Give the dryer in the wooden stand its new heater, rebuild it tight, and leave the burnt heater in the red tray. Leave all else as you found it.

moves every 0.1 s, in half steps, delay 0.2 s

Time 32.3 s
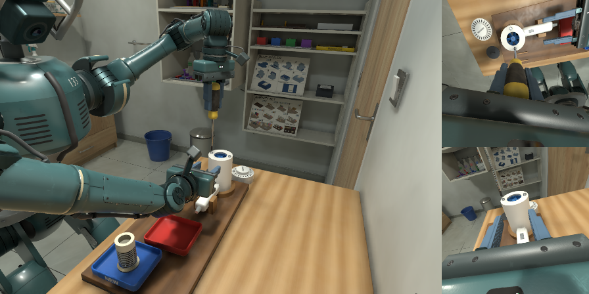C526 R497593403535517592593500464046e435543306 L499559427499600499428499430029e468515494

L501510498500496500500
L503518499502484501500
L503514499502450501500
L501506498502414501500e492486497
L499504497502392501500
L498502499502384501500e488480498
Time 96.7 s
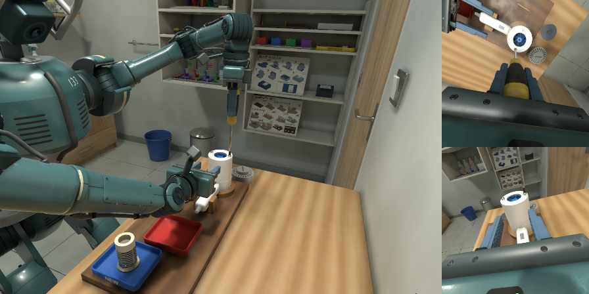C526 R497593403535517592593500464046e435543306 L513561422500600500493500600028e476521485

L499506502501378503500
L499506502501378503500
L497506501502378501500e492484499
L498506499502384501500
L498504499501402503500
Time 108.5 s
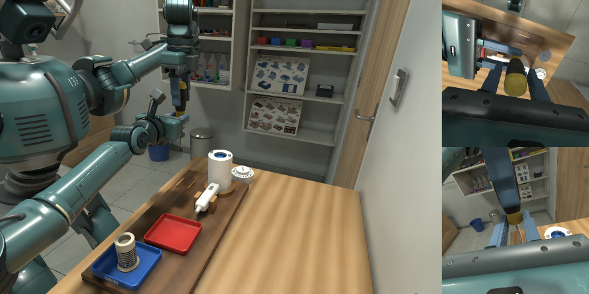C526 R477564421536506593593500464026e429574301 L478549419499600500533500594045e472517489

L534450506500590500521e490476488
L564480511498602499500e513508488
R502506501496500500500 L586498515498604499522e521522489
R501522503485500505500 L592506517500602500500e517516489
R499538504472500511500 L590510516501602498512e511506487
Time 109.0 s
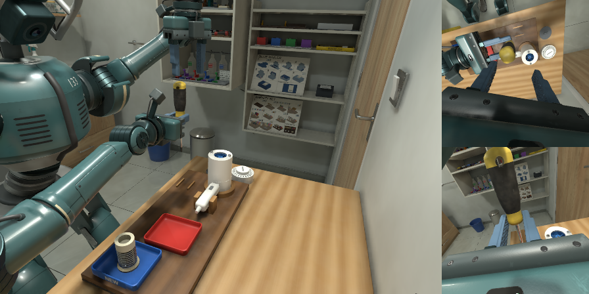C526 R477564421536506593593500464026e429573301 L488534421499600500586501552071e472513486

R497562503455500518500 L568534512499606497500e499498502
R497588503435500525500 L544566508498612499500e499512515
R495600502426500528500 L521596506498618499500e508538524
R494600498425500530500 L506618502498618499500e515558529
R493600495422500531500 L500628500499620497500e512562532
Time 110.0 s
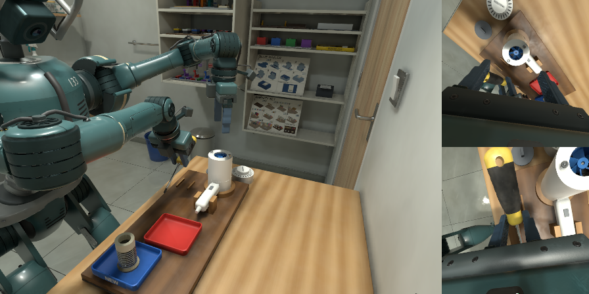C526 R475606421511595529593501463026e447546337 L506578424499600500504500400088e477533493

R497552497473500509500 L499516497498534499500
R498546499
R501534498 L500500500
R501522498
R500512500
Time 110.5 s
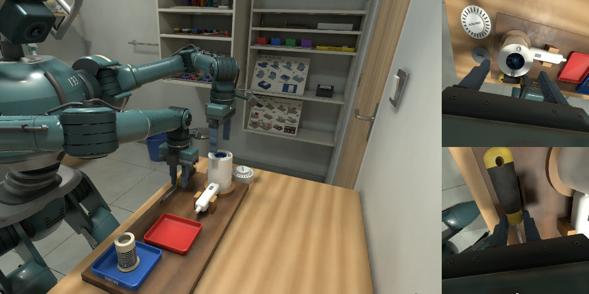C526 R474623420500600500593500463026e447550352 L506586424499600500464500407088e477536494

hold
hold
hold
hold
R500498500500500500515 L500516500
L502534501
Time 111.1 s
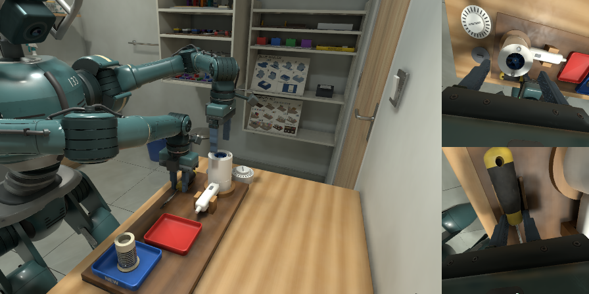C526 R474624420500600500593500463026e447551352 L506587424500600500464500407088e477536494

L502546501
R500498500 L502548501
R500486500 L500544500
R501470498 L500536500500500500472
R498454493 L498520499
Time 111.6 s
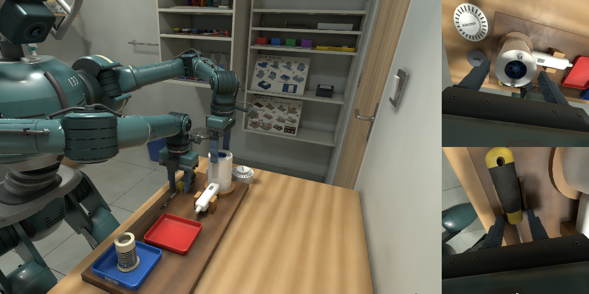C526 R474623420500600500593500463041e447550352 L506598424499600500464500407088e478540494

R492446482
R482460457 L500500500
R476482438
R477496440
R485500458
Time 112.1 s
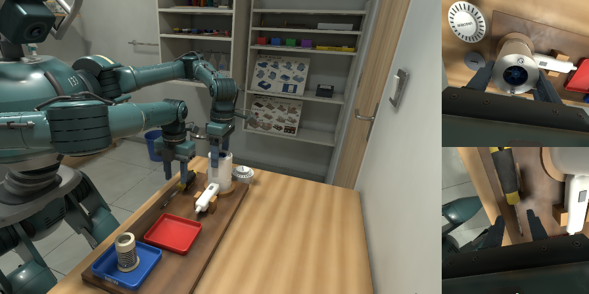C526 R470613410500600500593500463041e447543341 L506600424499600500464500407073e478541494

R492502480
R496502492
hold
R500500500
hold
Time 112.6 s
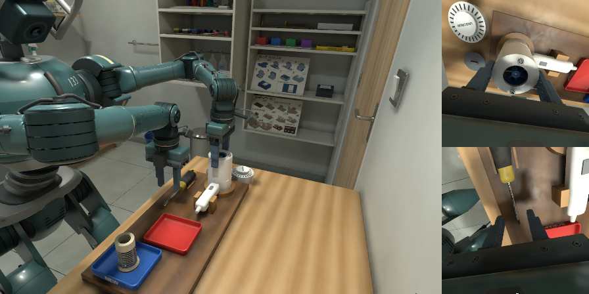C526 R469613406500600500593500463041e446543335 L506600424499600500464500407073e478541494

hold
L500486500
L500474500
L500480500
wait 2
R504498489510496497500 L500482500
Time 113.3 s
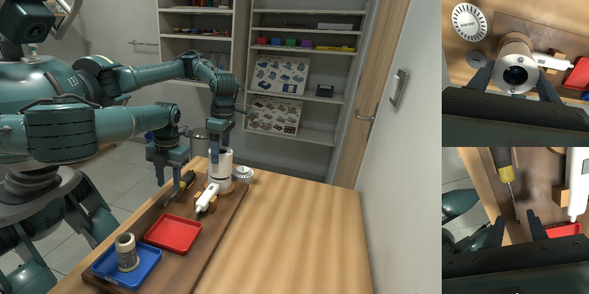C526 R469613406500600500593500463041e446543336 L506597424499600500464500407073e478540494

R510496474520492492504 L500462500
R517494453534486489500 L501436498e494470498
R524490441546482485504 L505420498
R525486432552480485500 L515430493
R523486432554478488503 L529456485
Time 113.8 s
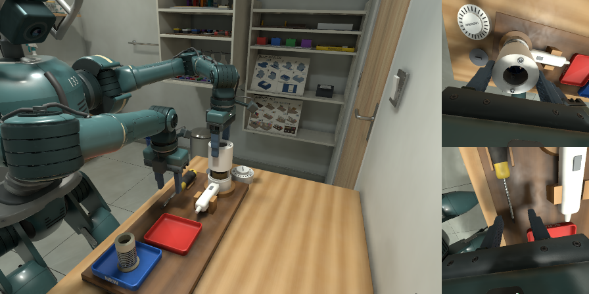C526 R472612399505598519596500471049e441547315 L506587424500600500464500407073e477535493

R523486432557478491500 L559482473
R522484429557478491504 L587496460
R522482427556478493500 L602504450501500498500e536494415
R521480427557478495503 L603512451e531496409
R519480426556476497500 L585536459
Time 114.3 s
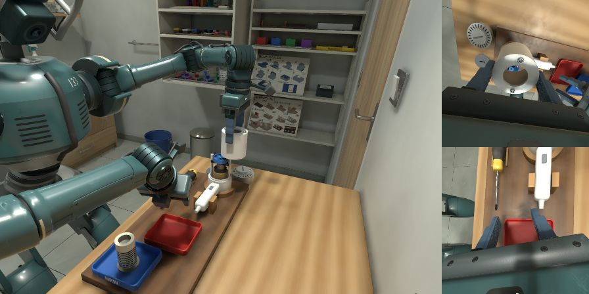C526 R478608380506576565599500490056e420566289 L521578418498600500464499407073e483532479

R519482426556476499500 L562566472
R516498438547480500500 L533592486
R511520453538486501500 L512608496
R505532474521492501500 L502612501e505542504
R501532492508496501503 L497608501
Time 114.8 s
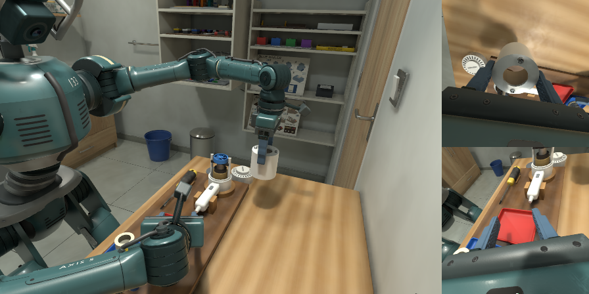C526 R483606360490534593599500510059e415581291 L537597410499600501464500407073e488541467

R500520500 L498586499
L498560499
L500538500
L499524502
L500512500
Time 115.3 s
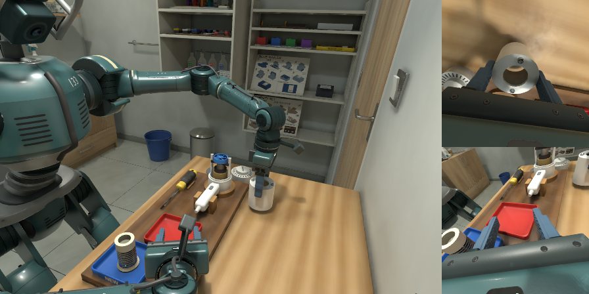C526 R483611359489531595599500512062e416584293 L537617410499600501464500407073e489549466

hold
hold
L500506500500500500513
hold
hold
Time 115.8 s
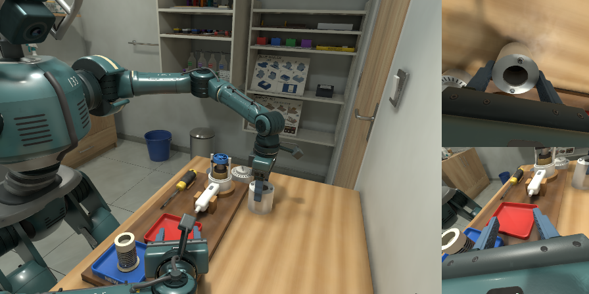C526 R483611359489531594599500512062e416584293 L537618410499600500464500407073e489550466

hold
L500490500
L500476500
L500450500
L499420502e495458509
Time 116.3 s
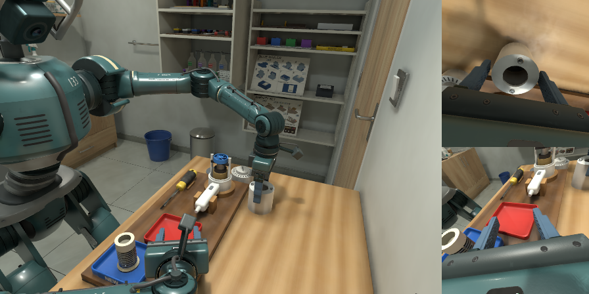C526 R483611359489531594599500512062e416584293 L537617410499600500464500407086e489549466

L487402506500500500495
L467404515
L440424529500500500487
L415456541e471474579
L402480547499500502491
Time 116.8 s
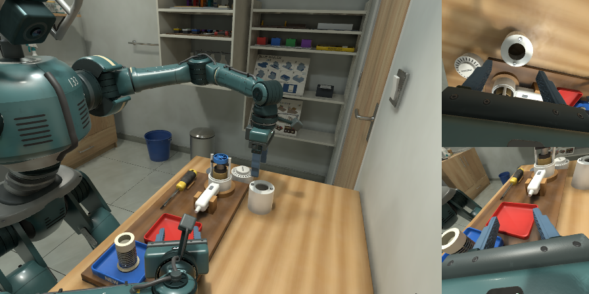C526 R483611359489531594599500512062e416584293 L530594413500600500464500407072e486539474

L399494548
L415500541501500503497
L440502529
L467502515
L487502506
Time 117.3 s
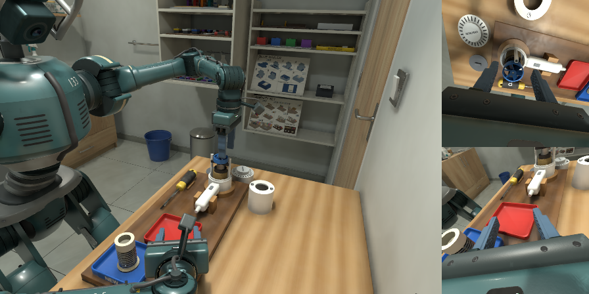C526 R483611359489531594599500512062e416584293 L508592424500600500464500407060e478538493

hold
hold
hold
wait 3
L503516499500500500497
L503532499
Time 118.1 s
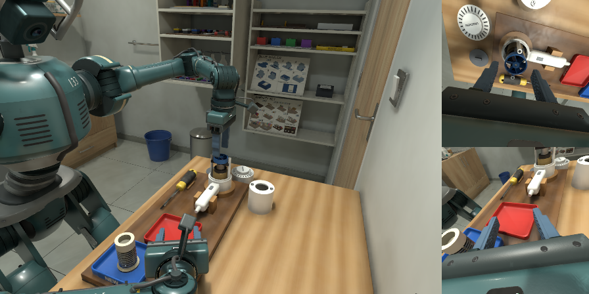C526 R483611359489531594599500512062e416584293 L506592424499600500464500407060e477538494

L503536499
L500530500e499502502
L500516500
L500504500
hold
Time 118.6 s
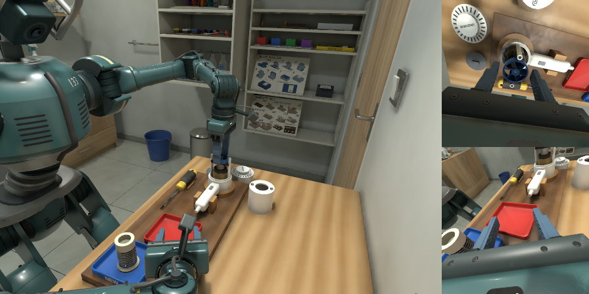C526 R483611359489531594599500512062e416584293 L507599424499600501464500407057e478540493

L500500500500500500475
hold
hold
hold
hold
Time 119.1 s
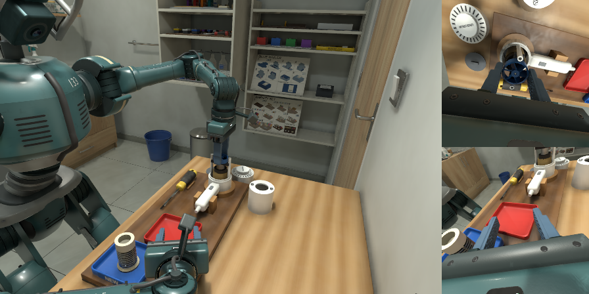C526 R483611359489531594599500512062e416584293 L507599424499600500464500407044e478540493

hold
L500484500
L500464500
L500434500
L502408501
L502394501
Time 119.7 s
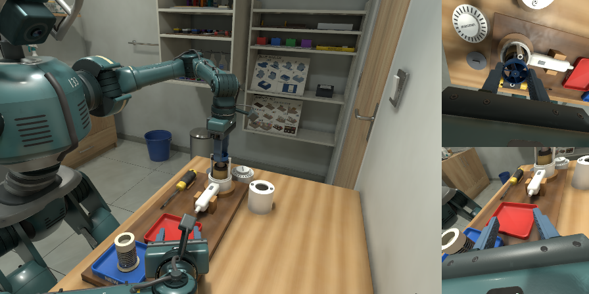C526 R483611359489531594599500512062e416584293 L507592424499600500464500407044e477538493

L501394498e496458488
L496414492e497458484
L494438483e503472480
L482466457e511476466
L469486429
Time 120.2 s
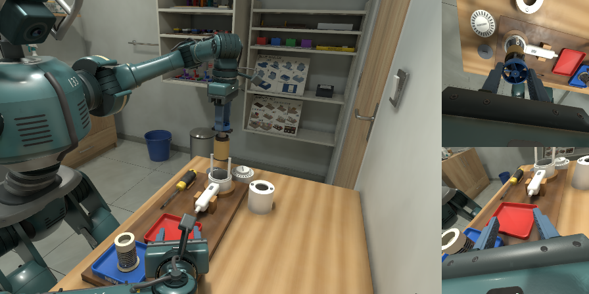C526 R483610359489531594599500512062e416584293 L506569423499600500464500407044e477529490

L458498406
L453500395
L452500393e519476413
L452502393e512474409
L452518393e511486406
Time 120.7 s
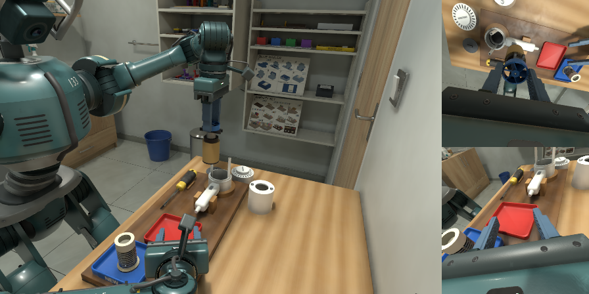C526 R483611359489531594599500512062e416584293 L495566398499600500464500407044e482523471

L454538398e509500405
L462568413e511518419
L468592435e512534438
L482602463e514544462
L492600486e513546481
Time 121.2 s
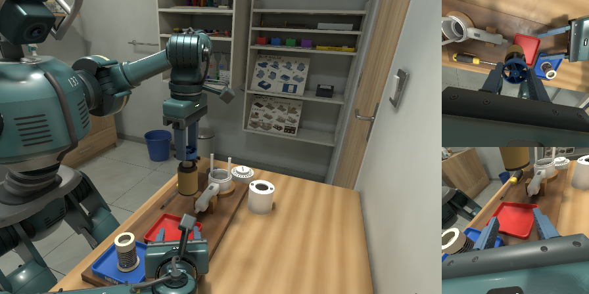C526 R483611359489531594599500512062e416584293 L485577374499600500464500407044e485524448

L499580497e511538493
L500556500e507526498
L499536502e503514497
L499524502
hold
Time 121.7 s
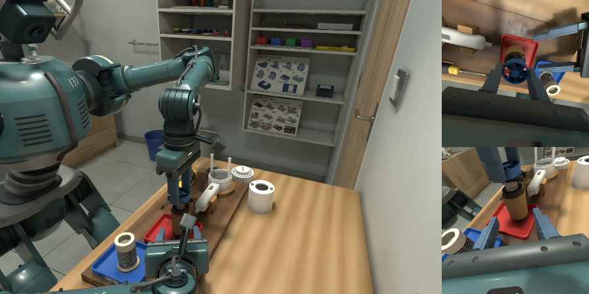C526 R483611359489531594599500512062e416584293 L483598371500600500464500407044e488533446

L500502500
hold
hold
R500506517
R498512535500500500497
R495518554
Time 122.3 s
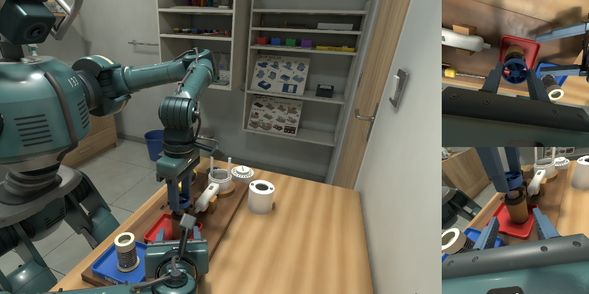C526 R483611360489531594599500512062e416584293 L483600371500600500464500407044e488534445

R495520560
R495518556
R495514543
R497508525
hold
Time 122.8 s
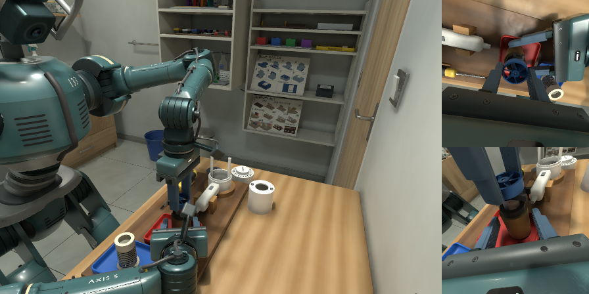C526 R482615374489531594599500512059e417588297 L483600371500600500464500407044e488534446

hold
R501500498500500500474
hold
hold
hold
